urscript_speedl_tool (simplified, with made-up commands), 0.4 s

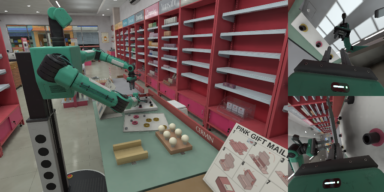R -76 503 1539, 4 15 99, 4 99 -16, 4. L -128 461 1702, 0 100 0, -54 0 -84, 33. Base. Camera 618, -1 30 95, 100 2 0

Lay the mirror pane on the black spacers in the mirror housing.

right: speedl(in_tool([-0.009, 0.009, 0.027, 0.00, 0.00, 0.00]), a=5)
right: rq_move(255)
left: speedl(in_tool([0.001, 0.000, 0.000, 0.00, 0.00, 0.00]), a=5)
left: rq_move(179)
set_base([0.000, 0.000, 0.000])
